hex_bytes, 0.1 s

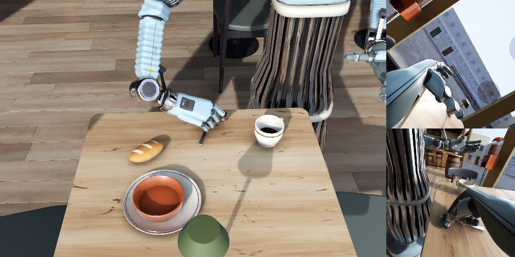R 27 807 892, 12 88 46, 96 2 -27, 12, tips 17 63 127, 17 114 127, 7 70 81, -9 63 71, -20 61 63. L 406 554 768, -93 -15 -35, -35 2 94, 108, tips 16 -23 126, 25 -155 127, 7 -155 127, -11 -156 122, -28 -156 103. Camera 826, -2 69 72, 100 3 0

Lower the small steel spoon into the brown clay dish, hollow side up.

7F780381F800800800E3F800800800800800800800800800800800800800800800800800800800800800000800800800800800800800800800800800800800800800
